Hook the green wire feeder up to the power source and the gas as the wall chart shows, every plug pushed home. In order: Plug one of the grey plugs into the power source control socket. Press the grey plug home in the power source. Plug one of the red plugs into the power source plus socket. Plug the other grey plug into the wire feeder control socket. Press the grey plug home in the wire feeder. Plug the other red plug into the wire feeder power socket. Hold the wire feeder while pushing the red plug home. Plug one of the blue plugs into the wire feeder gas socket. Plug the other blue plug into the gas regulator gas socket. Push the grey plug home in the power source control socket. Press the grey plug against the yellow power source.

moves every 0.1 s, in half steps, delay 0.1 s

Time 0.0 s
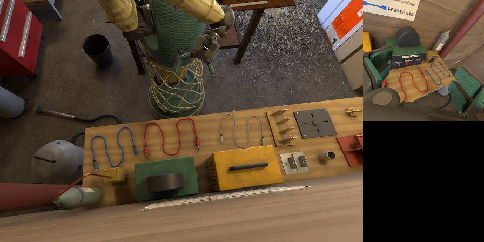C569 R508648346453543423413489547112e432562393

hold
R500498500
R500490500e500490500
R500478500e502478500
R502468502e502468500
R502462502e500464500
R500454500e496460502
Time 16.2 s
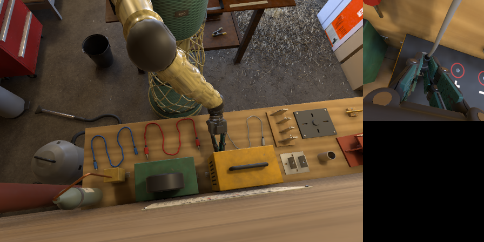C569 R547727298513553416599501515013e483591331

R504500486506498500500
R504500488
hold
R504500488504496500500
hold
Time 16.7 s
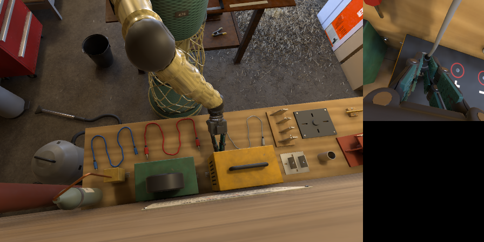C569 R547726298513555417599500515014e482590331

hold
R502500494
R502500500500500500500
hold
hold
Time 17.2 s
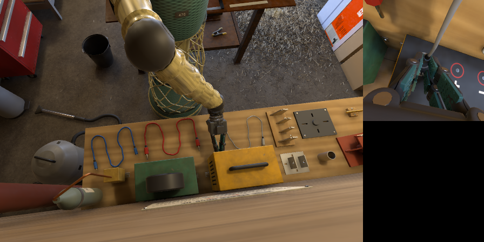C569 R547726298513555418599501515013e482589332

R502500500500498498526
hold
R500500500500500500500
hold
R500500498
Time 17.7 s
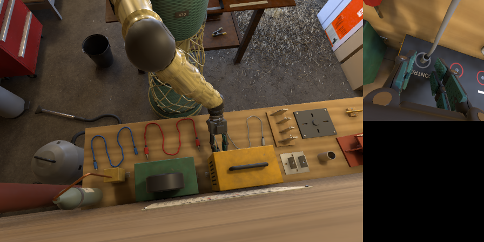C569 R547726298513555418599500516040e482589331

hold
hold
R500492504
R498480510
R495464522502500500500e484468505
R487454532506500502506
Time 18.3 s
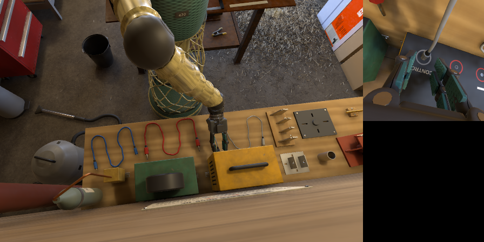C569 R546722301513556418599500516040e480585332

R475462537512502502500
R465474541518502501500
R452486548518502503500
R440494552514500504500
R436498554504498500500e458490493
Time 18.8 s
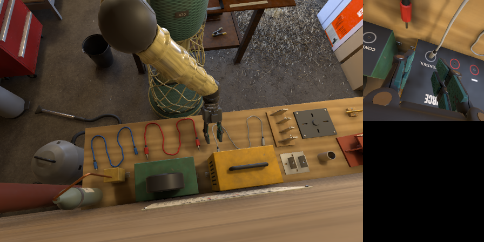C569 R537716311511566425599500515046e473575334

R436498552494498498500e470504491
R443504544486500498500e494518490
R455512534482500499500
R473528517484498499500
R488540500490500498500
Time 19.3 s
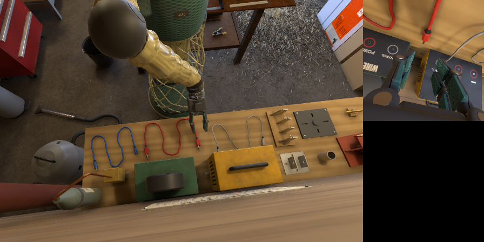C569 R522717323514559420599500517046e468577331

R496538492
R500526494498500500500
R502512498
hold
R500500500
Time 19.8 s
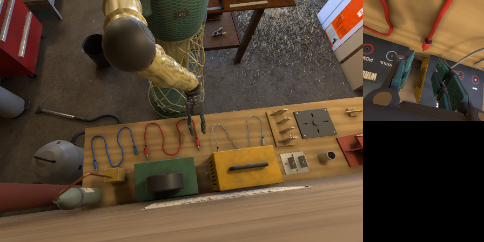C569 R521724322514556418599500517046e471586329

hold
R500502498500500500488
R502510492
R503520484
R503534472500502500500
R503544466
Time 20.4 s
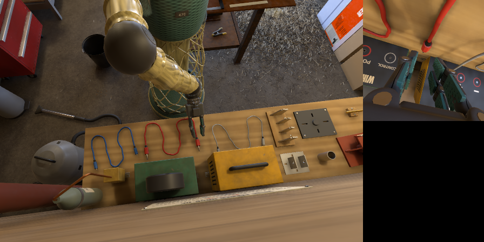C569 R521728319514556418599500517034e471588329

R503540472
R503532482
R502522492e498522494
R500514498e498514496
R500506498e498506498
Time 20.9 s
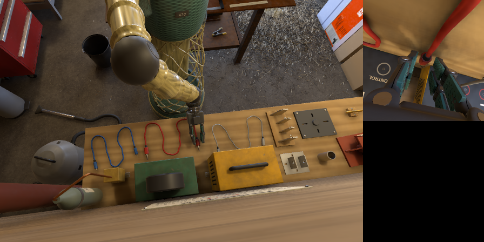C569 R522737313513556418599500516034e472597327

Re496502498
hold
hold
R500500500500500500466
hold
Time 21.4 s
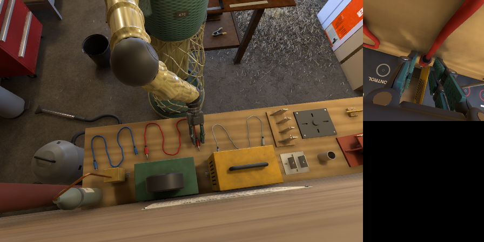C569 R522737313513556418599500516033e472598326

hold
hold
hold
hold
R500488500
R502472500
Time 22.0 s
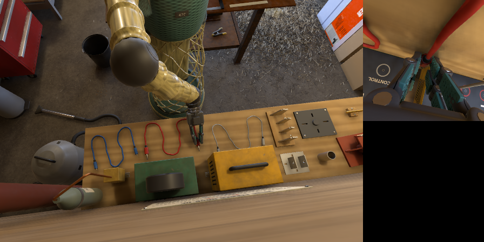C569 R522737313513556418599500516020e472598326

R510450502
R522432505
R538424505
R554430504500502502500
R574454505e535468521
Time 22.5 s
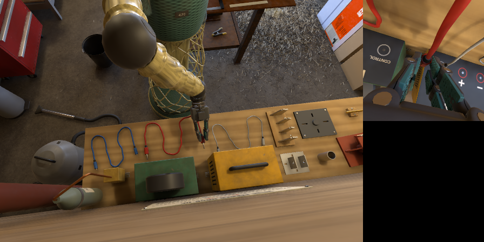C569 R528721314513556418599500516020e472584330

R588478505500502500500
R594492503
R596500505500502500500
R588510505
R576522501
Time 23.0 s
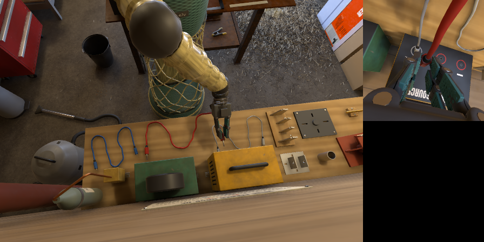C569 R553717315511556418599500513020e486582336

R556538498
R540546495e532552499
R526538497e518542495
R516522499
R506510500
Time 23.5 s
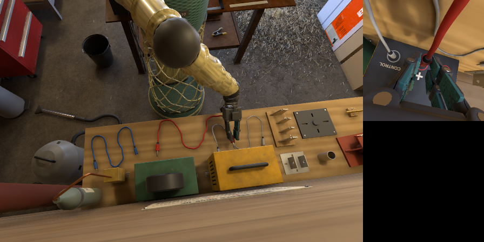C569 R565727315511556418599500513020e497593337

hold
hold
hold
R502498494
R504498486500502500500
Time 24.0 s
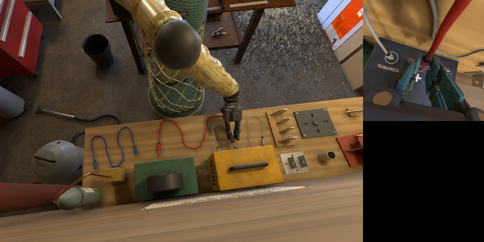C569 R566727314511556418599500514020e498594337

R503498480
R503500476
R503498476
R503498480
R504500486
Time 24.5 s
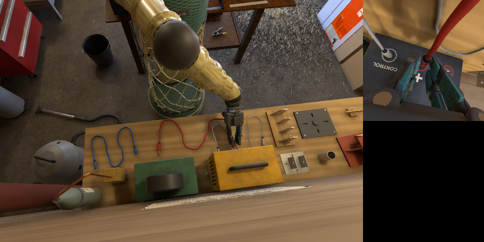C569 R567727308510556418599500513020e497594336

R502500490
R500498494
R500498498
hold
hold
R502500494500502500500
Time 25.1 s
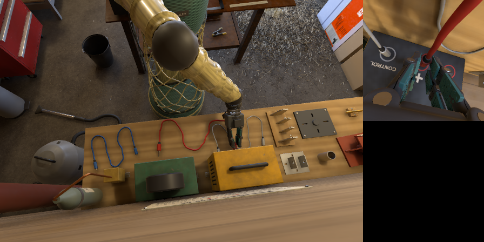C569 R567727306511556418599500513020e496595336

R502500486
R503500480
R503500474
R503500472498500498500
R503500472494500498500
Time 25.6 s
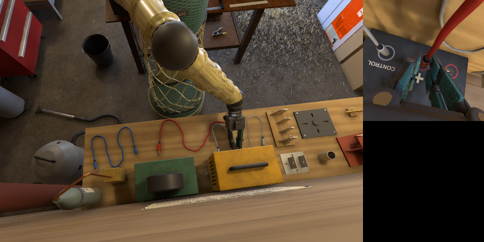C569 R567727303510557418599500512020e496595336

R505500464492500498500
R505500464490500498500
R503500468
R503500472
R503500474
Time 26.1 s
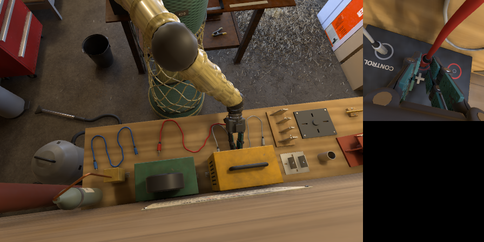C569 R568727300510555417599500512020e496596336

R503500478
R502498486498500500500
R500498492500500500500
R500498494
hold
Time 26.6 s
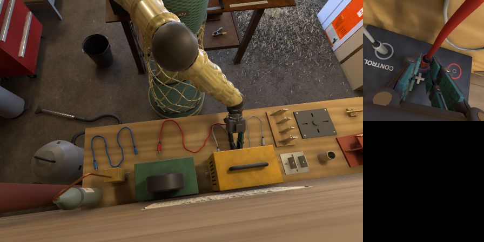C569 R568727300510556418599500512020e496595336

hold
R500500498500500500500
R500500500
R500500502
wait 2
R500500502500500500526
hold
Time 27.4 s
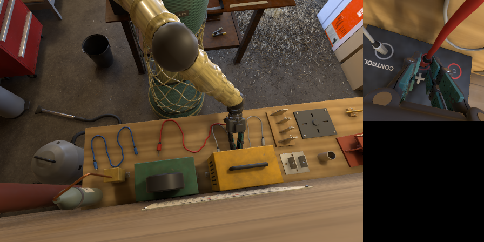C569 R568727300510555417599500512020e496595336

hold
hold
hold
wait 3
R498490504e494498498
R498480512
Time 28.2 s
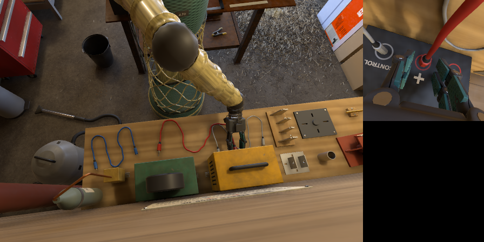C569 R568727301510556417599500512047e496595336

R503464522504500500500
R511452530508500500494
R525458531514502502500
R541474531520504503500
R561488532522508503500
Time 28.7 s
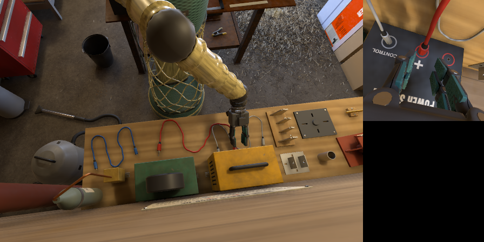C569 R571717308509562422599500511040e495586338

R577496535522510501500e530514511
R587496537514510500500e543524515
R589494537504510500500e548544512
R587494537494510500500e544580503
R583498533484510501500e540600501
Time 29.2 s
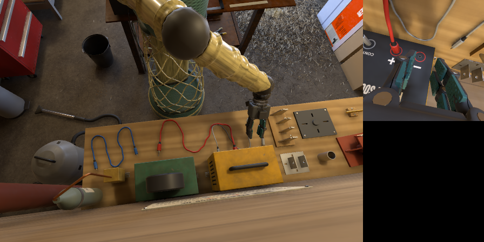C569 R591716316502571430600500502041e504592341

R571502524476510499500e544602508
R557508518474508499500e540596513
R536524507480504501500e522588507
R520538497486500500500e510584502
R506538490
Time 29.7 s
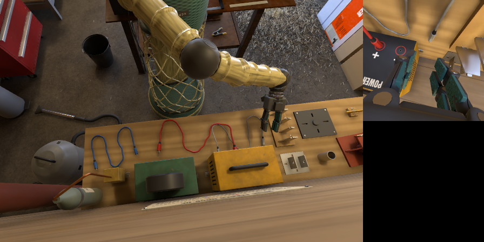C569 R608718323494559419600501493041e514618343

R500528490496500498500e494544496
R500512496e490526494
R498504500
hold
hold
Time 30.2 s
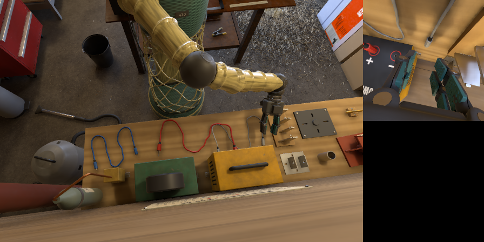C569 R609724321495556417600500493041e513628342

R500510492500500500487
R499522484
R499536476500502500500
R499542472
R499540478500502500500e502536504
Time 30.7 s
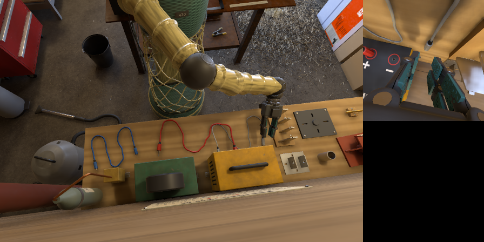C569 R609729318494556417600500493027e514631343

R500534486e494546500
R500520492e488540496
R500512496e488530496
R500506498
hold
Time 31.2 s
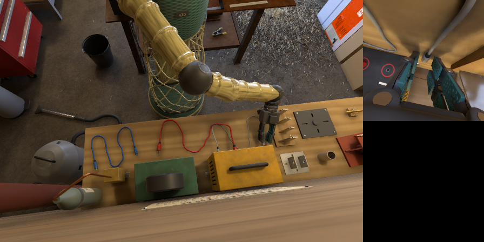C569 R609737314493556418600500491028e512641343

hold
R500498500500500500473
hold
R500500500
hold
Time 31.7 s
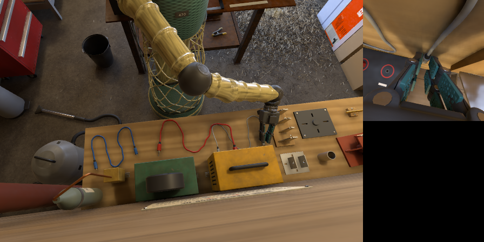C569 R609737314493556418600500492014e512642343

hold
hold
R500488504
R496472510
R486448510
R474428509
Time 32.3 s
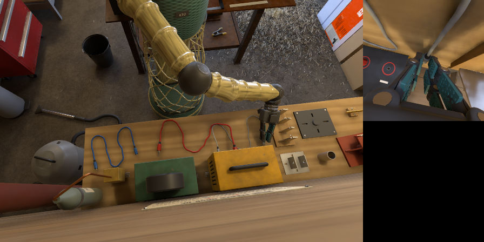C569 R608734315493556417600500492013e511639342

R456424502500500500500e453442468
R436432496500498500500e439446462
R412456489500496502500e420450457
R393476486500496502500
R381492486500496500500
